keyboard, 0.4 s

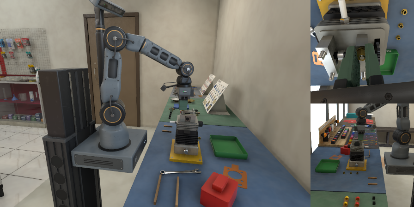R 141 227 823, 0 100 -1, 4 1 100, 12. Base. Camera 456, 0 25 97, 100 -1 0

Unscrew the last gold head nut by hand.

> e7 z15
